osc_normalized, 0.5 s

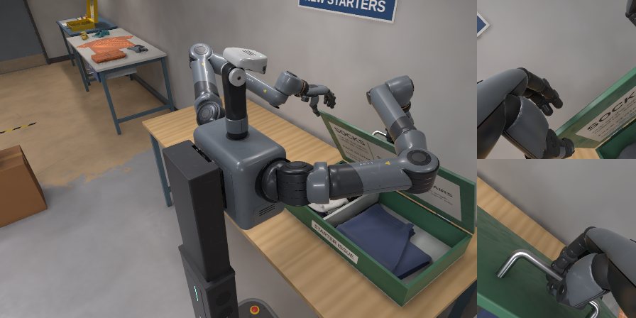R 619 -123 419, -29 0 -96, 96 2 -29, 0, tips 17 41 122, 24 53 123, 6 52 123, -13 56 120. L 538 135 472, 36 -4 -93, -93 10 -36, 46, tips 17 -16 123, 26 -78 124, 6 -78 124, -15 -78 121. Base. Camera -377 -724 1076, 42 71 -56, 84 -54 -6

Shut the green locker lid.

[-0.005, -0.002, -0.001, 0.000, 0.000, 0.000, 1.00, 0.000, 0.000, 0.000, 0.000, 0.000, 0.000, 0.000, 0.000, 0.000, 0.000, 0.000, 0.000, -0.033, 0.115, 0.028, 0.009, 0.018, -0.058, -0.03, 0.000, 0.000, 0.000, 0.002, -0.012, 0.000, 0.000, -0.008, 0.003, 0.000, 0.000, 0.000, 0.000, 0.000, 0.000]
